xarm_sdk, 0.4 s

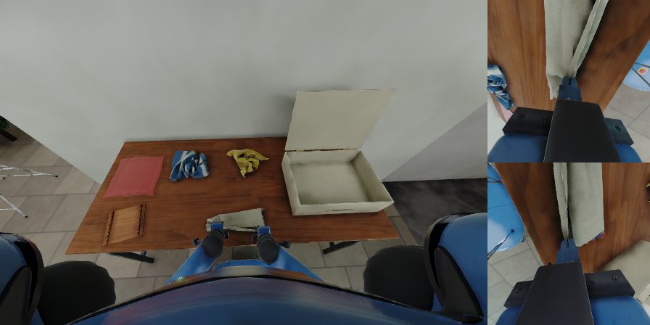R 300 -94 37, 50 0 -87, 87 0 50, 2. L 325 102 34, 50 0 -87, -87 0 -50, 2. Base. Camera 104 -3 858, 60 -2 -80, -4 -100 0
right.set_servo_cartesian([299.8, -94.0, 36.8, 150.1, 0.2, 90.2])
right.set_gripper_position(17)
left.set_servo_cartesian([325.2, 102.0, 33.7, -149.9, 0.0, -89.7])
left.set_gripper_position(21)
base.move(0.0, 0.0, 0.0)

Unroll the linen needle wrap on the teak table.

right.set_gripper_position(38)
left.set_servo_cartesian([325.7, 102.9, 27.6, -149.9, 0.0, -89.7])
left.set_gripper_position(238)
base.move(0.0, 0.2, 0.0)
